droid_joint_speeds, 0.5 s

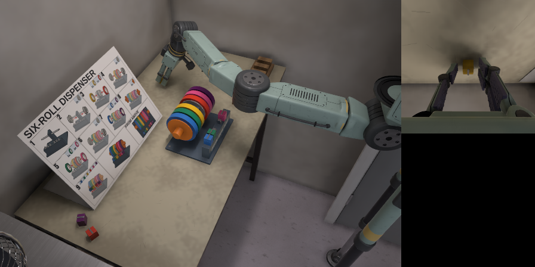R joints -31 94 92 52 101 72 139, 997 85 37, 39 12 -91, -29 96 0, 44. Torso joints 614. Base. Camera 180 765 864, 45 -49 -74, -74 -67 -1

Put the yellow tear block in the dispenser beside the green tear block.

[0.01, -0.01, 0.00, -0.02, -0.01, 0.00, 0.02, 0.96, 0.000, 0.000, 0.000, 0.000]
